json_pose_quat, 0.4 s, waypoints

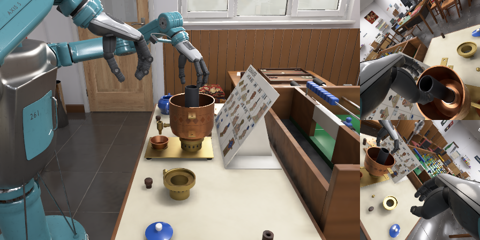R 538 -259 378, 8 3 -100, 94 33 9, 23, tips 15 28 124, 24 66 125, 6 66 125. L 683 73 268, 2 -3 -100, -76 65 -3, 60, tips 15 -9 125, 24 -84 125, 6 -85 125. Base. Camera 662 -866 529, -2 92 -40, 100 2 -1
{"right": {"position": [0.538, -0.259, 0.378], "rotation": [0.023, 0.577, 0.816, 0.037], "gripper": 0.023, "thumb": [0.015, 0.028, 0.124], "index": [0.024, 0.066, 0.125], "middle": [0.006, 0.066, 0.125]}, "left": {"position": [0.683, 0.073, 0.268], "rotation": [0.003, -0.416, 0.909, -0.018], "gripper": 0.060, "thumb": [0.015, -0.009, 0.125], "index": [0.024, -0.084, 0.125], "middle": [0.006, -0.085, 0.125]}, "base": [0.000, 0.000, 0.000]}

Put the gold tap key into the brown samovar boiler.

{"right": {"gripper": 0.024, "thumb": [0.015, 0.027, 0.124]}, "left": {"position": [0.684, 0.078, 0.273], "rotation": [0.006, -0.422, 0.906, -0.019], "gripper": 0.058, "thumb": [0.015, -0.012, 0.125], "index": [0.024, -0.081, 0.125], "middle": [0.006, -0.082, 0.125]}}
